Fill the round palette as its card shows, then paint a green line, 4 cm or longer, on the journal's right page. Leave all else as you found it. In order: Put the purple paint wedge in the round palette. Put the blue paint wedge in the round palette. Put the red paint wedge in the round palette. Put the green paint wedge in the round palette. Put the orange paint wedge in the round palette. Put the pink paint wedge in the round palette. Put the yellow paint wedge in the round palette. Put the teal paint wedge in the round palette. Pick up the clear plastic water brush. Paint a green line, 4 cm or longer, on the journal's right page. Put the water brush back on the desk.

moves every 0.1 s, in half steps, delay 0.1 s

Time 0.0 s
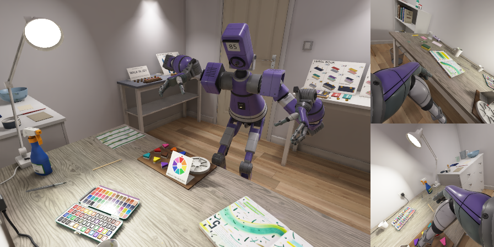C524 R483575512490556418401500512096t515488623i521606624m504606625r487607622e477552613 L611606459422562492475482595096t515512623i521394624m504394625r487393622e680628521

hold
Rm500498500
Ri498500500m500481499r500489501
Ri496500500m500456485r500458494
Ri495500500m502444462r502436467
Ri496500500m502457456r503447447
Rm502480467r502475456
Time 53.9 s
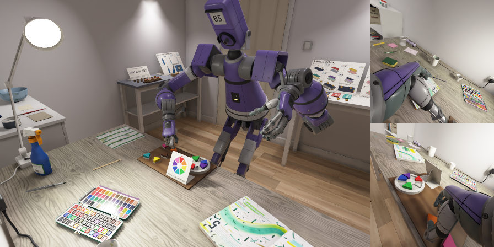C524 R486642488524597495480500402025t516519607i516575608m506543574r490540566e469590588 L562574410422562506493482598096t515512623i521394624m504394625r487393622e644594459

R498520502
hold
R500500500
hold
R500502500t500503500i500497500
R500516502t501508500i501495500
R500528502t501510500
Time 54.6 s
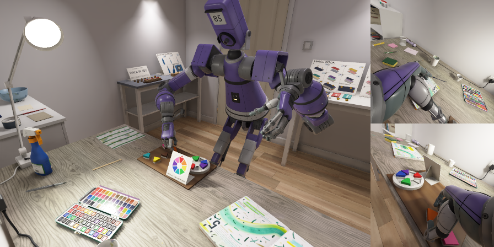C524 R486645488524597495480500402021t516521607i517572608m506543574r490540566e470592588 L562574410422562506493482598096t515512623i521394624m504394625r487393622e644594459

R500520502i501495500
Rt500503500i500495500
Rt500495499i500498499
Rt499498499i500496498m500500498r500501498
Rt500502498i501495497m500500497r500500497
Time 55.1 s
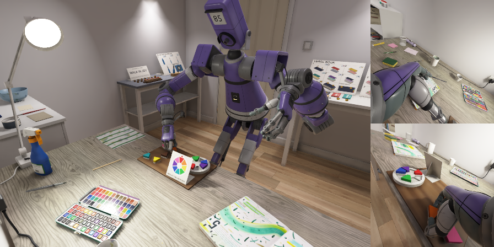C524 R486648488524597495480500402017t517524606i517568607m506543574r490540566e470592588 L562574410422562506493482598096t515512623i521394624m504394625r487393622e644594459

R500498500m500500497
R500482500t501507498i501495499m500500497r500500497
R500464498i501494499m500500497r500500497
R506456489500510502500m500500497
R512460480500524500500m500500497r500500497
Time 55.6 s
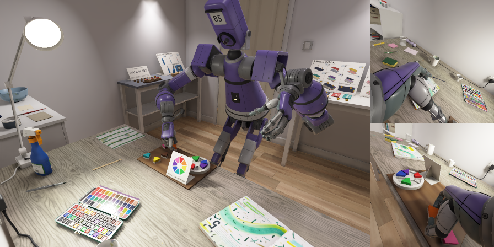C524 R486641487523597494477500403014t517526606i517567608m506543569r490540561e470591588 L562574410422562506493482598096t515512623i521394624m504394625r487393622e644594459

R515476472500532500500m500500497
R517490467498536500500
R519498465498538500500m500500497r500501498
R519500467500538500500
R519500467500536502500
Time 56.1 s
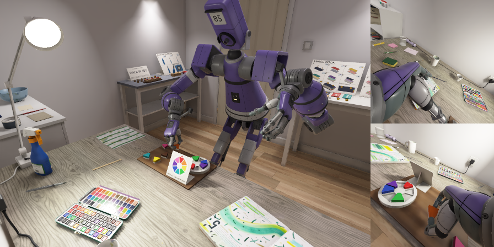C524 R491638478520597486444500417014t517526606i517567608m506543564r490541557e476601579 L562574410422562506493482598096t515512623i521394624m504394625r487393622e644594459

R519500467500536502500i501493497m500501498r500501499
R519500467500538502500
R519500467499538504500e539530444
R521500467497536506500m500501500r500501499e539526444
R521500465497536506500e544524441
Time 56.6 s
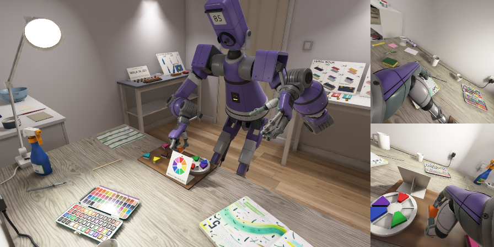C524 R495638469512597479420497439015t517526606i517567608m506545563r490542557e486610565 L562574410422562506493482598096t515512623i521394624m504394625r487393622e644593459

R519500467499536506500e548522440
R519500467498536508500e548516440
R521500467497536507500e548512440
R521500467497538507500e551508438
R521500465496538509500e553502437
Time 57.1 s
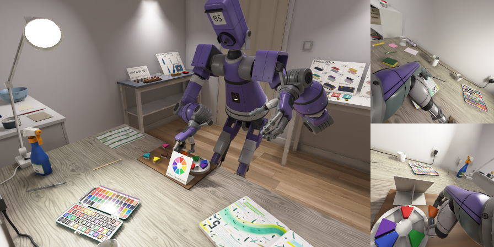C524 R501638459496597474404490475015t517526606i517567608m506545563r490543556e500614548 L562574410422562506493482598096t515512623i521394624m504394625r487393622e644594459

R519502467496534509500
R515508472497528507500
R512514480499522504500
R506510489500512502500
hold
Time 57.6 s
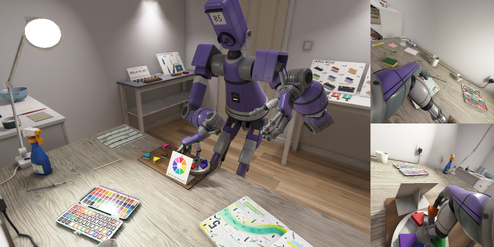C524 R503640453487596474401485495015t517526606i517567608m506545563r490543556e510614537 L562574410422562506493482598096t515512623i521394624m504394625r487393622e644593459

hold
hold
R500506500502498500500
R502510500
R502514500
R500512500
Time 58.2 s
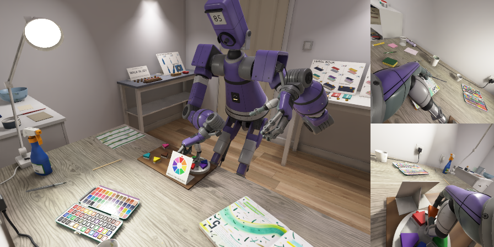C524 R504642453487596475401485494015t517526606i517567608m506545563r490543556e511614537 L562574410422562506493482598096t515512623i521394624m504394625r487393622e644593459

R500512500
R500510500
R504506501
R506504501
R506502501
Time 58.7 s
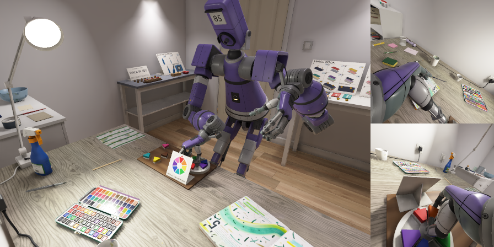C524 R504644453487596475401485494015t517526606i517567608m506545563r490543556e511614538 L562574410422562506493482598096t515512623i521394624m504394625r487393622e644593459

R506502499
R506500499501500496500
R504502501502500490500
R500504500501500486500
R498504500501500484500
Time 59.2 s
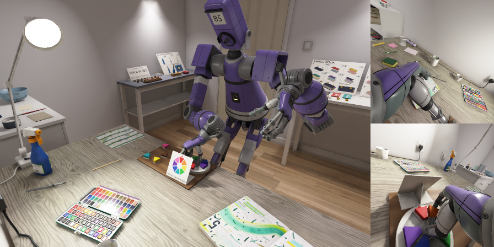C524 R505644453491597476401490494015t518526606i517567608m506545563r490543556e512615538 L562574410422562506493482598096t515512623i521394624m504394625r487393622e644593459

R496502501501500486500
R496500501500500490500
R498500500499500494500t499504499
R498500500500500498500
R500500500
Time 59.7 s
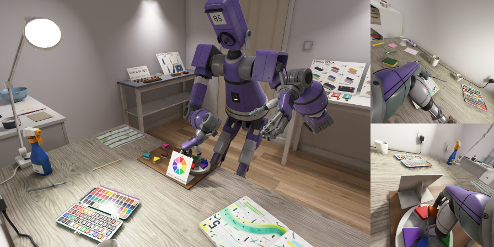C524 R505645453501597476400500493015t517526606i517567608m506545563r490543556e511615539 L562574410422562506493482598096t515512623i521394624m504394625r487393622e644593459

hold
Ri501495498
R500502500t500501499i500498499
Rt500499500i500501500
Rt500498500
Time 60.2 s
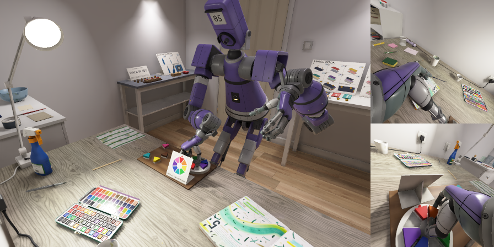C524 R505645453501597476400499493015t517526607i517567608m506545563r490543556e512615538 L562574410422562506493482598096t515512623i521394624m504394625r487393622e644593459

Rt500497500i500502500
Rt500497500i500502500
R500498500t499494501i499506499m500499502r500499502
R500482500t499493501i499505500m500499505r500499505e489494496
R497468507502498500500t499493500m500498507r500499505
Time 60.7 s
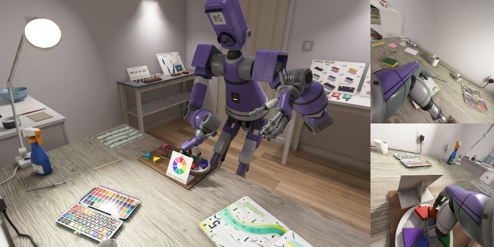C524 R505644453501597476400500493024t516520607i516573607m506544565r490542558e511614538 L562574410422562506493482598096t515512623i521394624m504394625r487393622e644594459

R478470530506490501500t500497499m500499507r500499505
R459482555508484502500t500501499m500500506r500499505
R447492575512480502500r500499505
R444498581514478503500t500502500m500500503e438500578
R439500584513476505500e435492585
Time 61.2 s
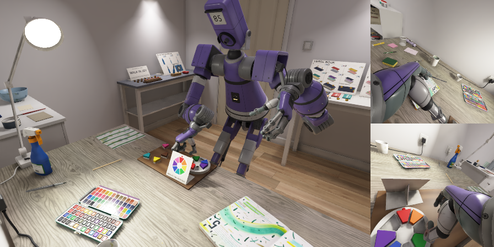C524 R496639467502599483402499481026t516518606i516574608m506544573r490541565e498615552 L562574410422562506494482598096t515512623i521394624m504394625r487393622e644594459

R439500584513476505500m500500501e440486588
R439500584514476503500e444478591
R441500584514476503500e448472592
R444502577512478502500e455468587
R452506568512482502500e463466578
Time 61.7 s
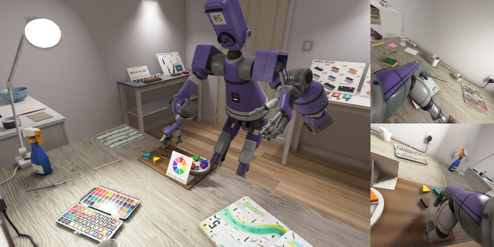C524 R480639490501600495409499459025t516519607i516574608m506544574r490541566e484609576 L562574410422562506494482598096t515512623i521394624m504394625r487393622e644594459

R469518545507488503500
R486528518
R495520505
R500508502
R500502500500500500500
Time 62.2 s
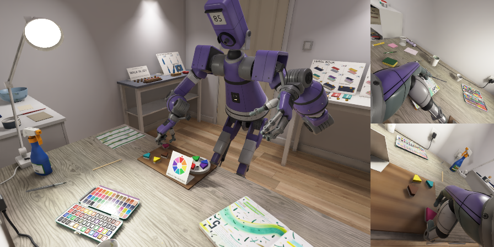C524 R474644498500600500412500452025t516519607i516574608m506544574r490541566e482606584 L562574410422562506493482598096t515512623i521394624m504394625r487393622e644594459

hold
R500502500t500502500i500497500
R502514500t501508500i501495500
R502526500t501510500i501495500
R502520500i501495500
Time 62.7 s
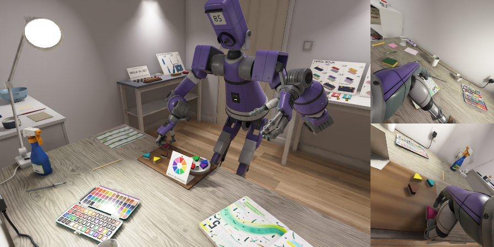C524 R474647498500600500412500452015t517526607i517570608m506544574r490541566e483607585 L562574410422562506493482598096t515512623i521394624m504394625r487393622e644594459

Rt500501500i500495500
R500502500502500498500t499495499i500498499
Rt500498499i501496498m500500498r500500498
Rt500503498i501495497m500500497r500500497
R500498500i501496499m500500497
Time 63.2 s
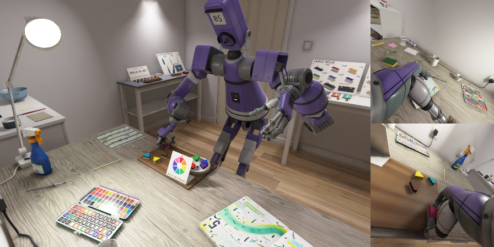C524 R474648498500600501412501452015t517525606i518567607m506544572r490541564e483607585 L562574410422562506493482598096t515512623i521394624m504394625r487393622e644594459

R500482498t501507498i501495499m500500497r500500497
R503464496t501506499m500500497r500500497
R511458484498492502500i501494499m500500497
R524460468498480502500i500493498m500500497r500500497
R536474452498470502500e492496468
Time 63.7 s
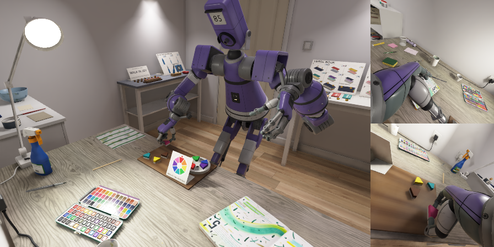C524 R478638493500600499417499444015t517526607i517567608m506544568r490541560e481606581 L562574410422562506493482598096t515512623i521394624m504394625r487393622e644594459

R542490441495466503500t500506498m500500497r500501497e495498464
R544500439495464503500
R546500440496462501500m500500497r500501498
R546500442494464501500
R544500439494464501500m500501498r500501499
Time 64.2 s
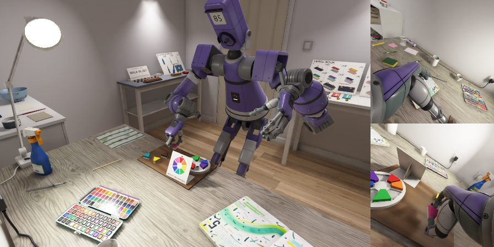C524 R489638478498600495438495421015t517526607i517567608m506544564r490542557e481607571 L562574410422562506493482598096t515512623i521394624m504394625r487393622e644593459

R545500437496462501500
R545500437495462503500
R546500440493462503500e500494457
R546500442494464501500e498490457
R544500439494464501500
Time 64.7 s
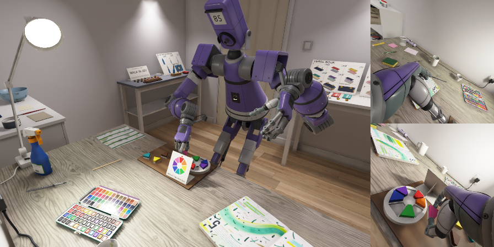C524 R503638460499599490473490404015t517526607i517567608m506545563r490543556e482606559 L562574410422562506493482598096t515512623i521394624m504394625r487393622e644594459

R542500439496464501500
R544500439496462501500
R544500443494464501500
R533506455496472501500
R522514470498482502500
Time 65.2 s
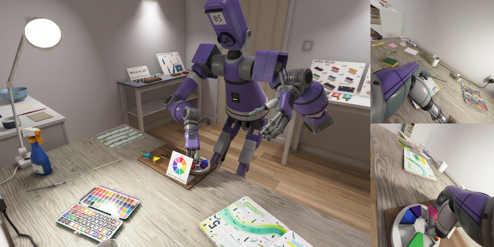C524 R512639446500599487502487401015t517526607i517567608m506545563r490543556e484603546 L562574410422562506493482598096t515512623i521394624m504394625r487393622e644593459

R511510486498492500500
hold
R500500500498500500500
hold
hold
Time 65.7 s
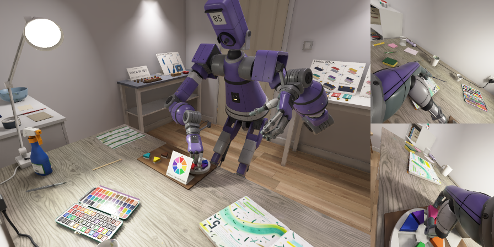C524 R514640444501599485506485401015t517526607i517567608m506545563r490543556e485603545 L562574410422562506493482598096t515512623i521394624m504394625r487393622e644593459

R498504500500504500500
R498508500500506500500
R500512500
R500512502
R500512502
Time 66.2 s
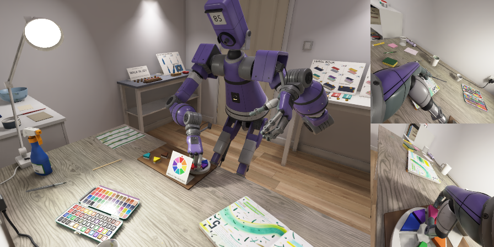C524 R514642444501599485503485401015t517526607i517567608m506545563r490543556e486604545 L562574410422562506493482598096t515512623i521394624m504394625r487393622e644594459

R500510500
R500506502
R499502506
R500502508
R501502506
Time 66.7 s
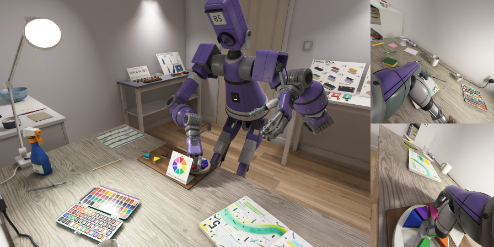C524 R514644445501599485503485401015t517526607i517567608m506545563r490543556e486605546 L562574410422562506493482598096t515512623i521394624m504394625r487393622e644594459

R501502504504500499500
R500502502508500500500
R500504500514500501500
R500504498516500501500
R499502496514500501500
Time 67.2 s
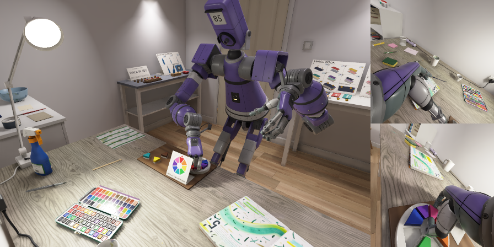C524 R514645446501600494503494400015t517526607i517567608m506545563r490543556e486603543 L562574410422562506493482598096t515512623i521394624m504394625r487393622e644594459

R500502498512500500500
R500500498
hold
hold
R500500500t500504498i501495498
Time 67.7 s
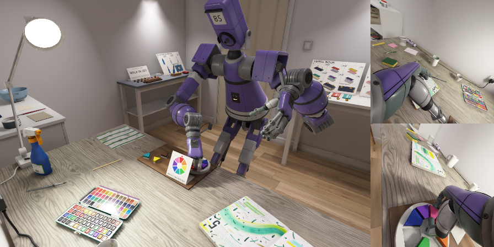C524 R514645445500600500503500400015t517526607i517567608m506545563r490543556e486602540 L562574410422562506493482598096t515512623i521394624m504394625r487393622e644594459

R500502500t500501499i500498499
Rt500499500i500501500
Rt500498500
Rt500497500i500502500
R500498500t500497500i500503500
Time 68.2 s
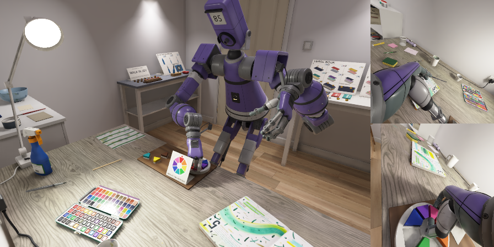C524 R514645445500600499503499400018t517524607i517569608m506545563r490543556e486602540 L562574410422562506493482598096t515512623i521394624m504394625r487393622e644594459

R502490502t499494500i499506500m500500502r500499501
R503482505t499494500m500499506r500499505e491490496
R506478509502500500500t499494500m500498507
R507478516m500499507r500499506
R494480531500504502500t500499500m500500505r500499505
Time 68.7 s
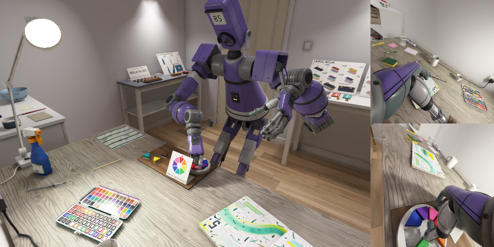C524 R515640448500600500503500400027t516517607i516575608m506543571r490541562e485600540 L562574410422562506493482598096t515512623i521394624m504394625r487393622e644594459

R473484548499508506500t500502500m500501504r500499504
R448492557500510508500t501502500
R429498562502512509500t500502500r500500501
R420502564502514509500
R421500560500514508500
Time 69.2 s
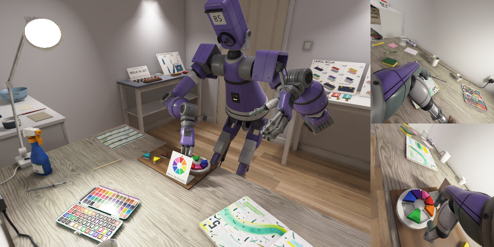C524 R500638463493600500493500400025t516519607i516575608m506544574r490540565e477600556 L562574410422562506494482598096t515512623i521394624m504394625r487393622e644594459

R416502553502514511500e468478561
R409500538502514511500
R407500509502514511500
R407502484502514509500
R412504469502512509500
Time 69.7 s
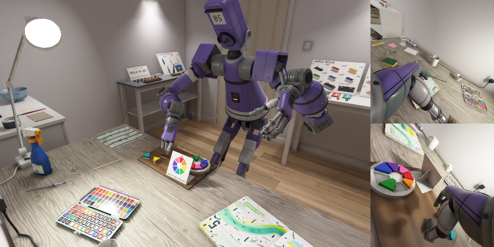C524 R475639469485599503480500402025t516519607i516575608m506544574r490540566e471595565 L562574410422562506493482598096t515512623i521394624m504394625r487393622e644594459

R425506467502512509500
R451518478501508506500
R480528490
R496522497
hold
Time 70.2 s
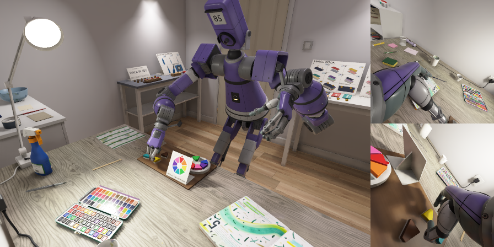C524 R464643464481598505474500403025t516519607i516575608m506544574r490540566e472595560 L562574410422562506493482598096t515512623i521394624m504394625r487393622e644593459

hold
hold
R498516500t501505500i501494500
R498530500t502510500
R500522500
Rt501506500i501494500
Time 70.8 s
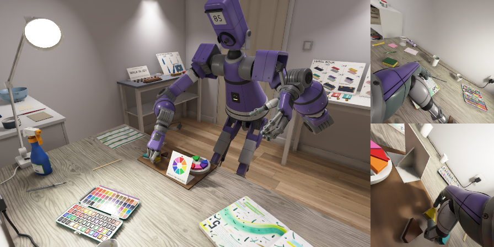C524 R464647464481598505474500403017t517525607i517570608m506544574r490540566e473596560 L562574410422562506493482598096t515512623i521394624m504394625r487393622e644593459

Rt499494500i500498499
Rt499496499i501495498m500500498r500500498
R500502500t499500498i501494497m500500497r500500497
R500498500m500500497
R500482500t501506498i501494498m500500497r500500497
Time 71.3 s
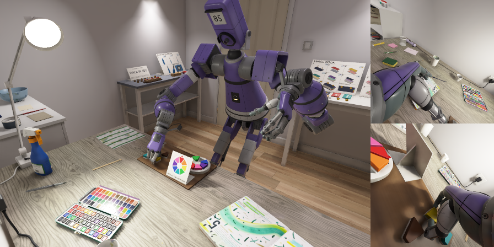C524 R464648464481598505474500403016t516523606i518565607m506544572r490540563e473596560 L562574410422562506493482598096t515512623i521394624m504394625r487393622e644593459

R502466500500498502500t501506499m500500497r500500497
R511458506500490502500i501493498m500500497e482480509
R524458511500480500500m500500497r500500497e479476516
R536472515500472498500m500500497
R541490520500468498500m500500497r500501497
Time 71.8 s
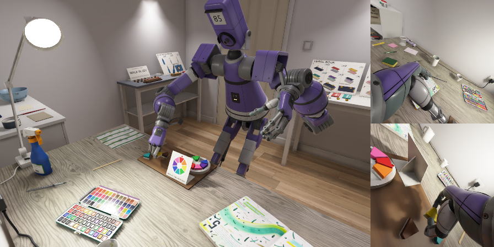C524 R469638466480598502487500401015t517525607i518566608m506544567r490541559e469592563 L562574410422562506493482598096t515512623i521394624m504394625r487393622e644594459

R545500521500464500500
R547502521500464500500m500500497
R543500519500464500500m500501498r500501499
R542500514502466500500
R543500508504466501500
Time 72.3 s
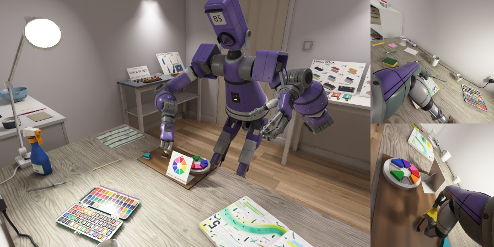C524 R481638471479598496521500402015t517525607i518566608m506545563r490542557e467590569 L562574410422562506493482598096t515512623i521394624m504394625r487393622e644594459

R542500502504464501500m500500499r499501499
R542500494504464501500
R541500489504466501500
R542500484506466501500
R539500477507464503500
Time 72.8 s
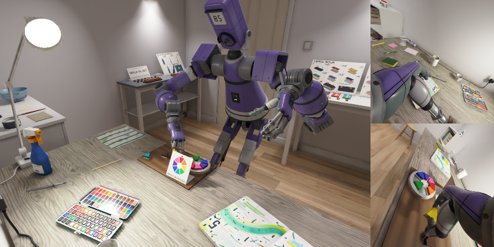C524 R491638470480598493549504413015t517525607i518566608m506545562r489543556e467588563 L562574410422562506493482598096t515512623i521394624m504394625r487393622e644594459

R538500473507466505500
R540500471507466503500
R540500473509466504500
R536500472507466505500e513486443
R529508477506472503500e513490454
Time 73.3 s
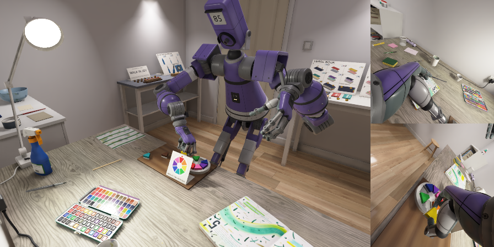C524 R502638463478597493574512434015t517525607i518566608m506545562r489543556e469586548 L562574410422562506493482598096t515512623i521394624m504394625r487393622e644593459

R521514484504482501500
R512510492502490500500
hold
hold
R502506500500506500500
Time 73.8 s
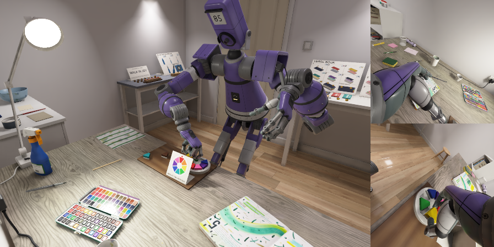C524 R506640460478597493582515444015t517525607i518566608m506545562r489543556e471586544 L562574410422562506493482598096t515512623i521394624m504394625r487393622e644593459

R504510499500510500500
R502512498
R500514500500502502500
R500512500
R502510500
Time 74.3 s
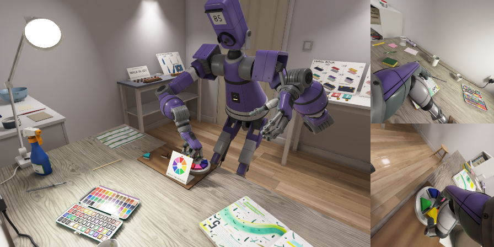C524 R506643460476597494579515441015t517525607i518566608m506545562r489543556e472587544 L562574410422562506493482598096t515512623i521394624m504394625r487393622e644593459

R502506498t499504497
R503504496
R505502495
R505502497
R502502498499500496500
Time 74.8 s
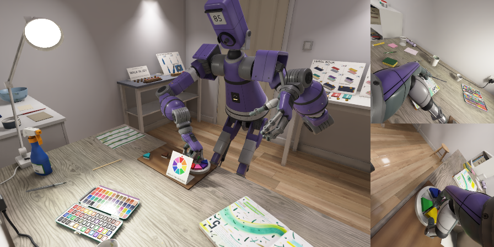C524 R507644459476597494579515441015t517525607i518566608m506545562r489543556e473588543 L562574410422562506493482598096t515512623i521394624m504394625r487393622e644593459

R500500498493500493500
R500502500490500490500
R500502502490500488500
R498502502490500488500
R498502502492500490500
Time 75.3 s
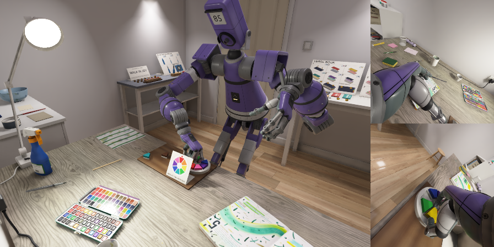C524 R507645459485598487580505440015t517525607i518566608m506545562r489543556e472590548 L562574410422562506493482598096t515512623i521394624m504394625r487393622e644593459

hold
hold
hold
R500502500t500502499i501496498
Rt499500500i500499500
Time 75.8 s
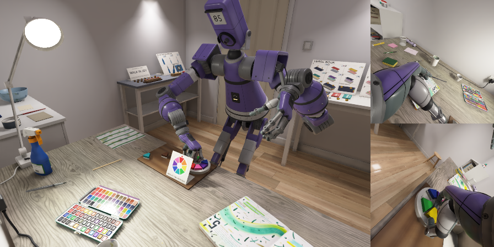C524 R507645459488598485580501440015t517525607i518567608m506545562r489543556e472591549 L562574410422562506493482598096t515512623i521394624m504394625r487393622e644593459

Rt500499500i500501500
Rt500498500i500502500
Rt500497500i500502500
R500498500t500497500i500503500
R498484502t499494500i499507500m500499504r500498504
